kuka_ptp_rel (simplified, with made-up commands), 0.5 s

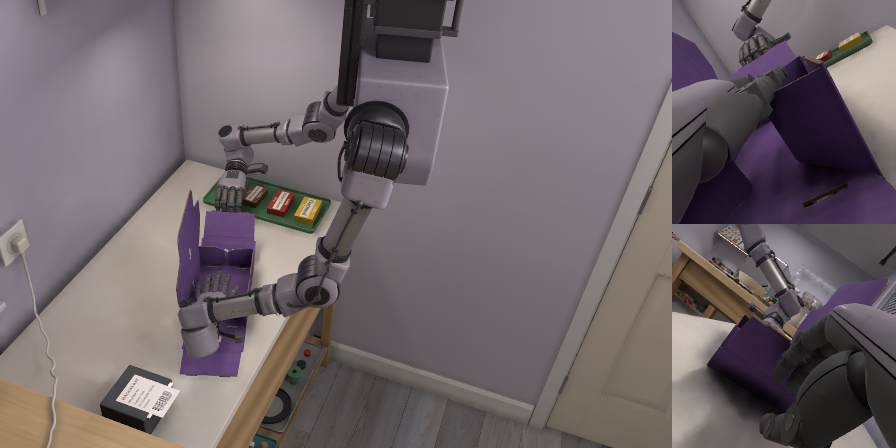R joints 17 21 50 93 -99 -114, 390 -242 70, -1 63 -78, -2 78 63, 28, tips 15 25 125, 22 69 126, 5 68 125, -13 69 122, -33 70 109. L joints 10 2 60 71 -83 -102, 371 79 4, -7 -50 -86, -11 86 -49, 29, tips 56 -104 75, 30 -143 97, 5 -153 102, -20 -145 97, -44 -123 85. Torso joints 679. Base. Camera 112 1337 1380, -1 -77 -64, -100 -5 7

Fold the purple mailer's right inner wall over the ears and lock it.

R: PTP_REL {A1 -4.73, A2 -1.88, A3 10.34, A4 4.04, A5 1.89, A6 6.37}
R: GRIP(46.6)
R: SET_thumb({thumb_x 0.6, thumb_y -6.0, thumb_z 0.1})
R: SET_index({index_x 0.4, index_y 6.2, index_z 0.1})
R: SET_middle({middle_x 0.0, middle_y 8.2, middle_z 0.0})
R: SET_ring({ring_x -0.4, ring_y 6.2, ring_z 0.1})
R: SET_little({little_x -1.5, little_y 4.7, little_z 0.1})
L: GRIP(30.7)
L: SET_thumb({thumb_x -1.0, thumb_y 0.2, thumb_z 0.4})
L: SET_little({little_x -0.1, little_y 2.4, little_z 0.7})
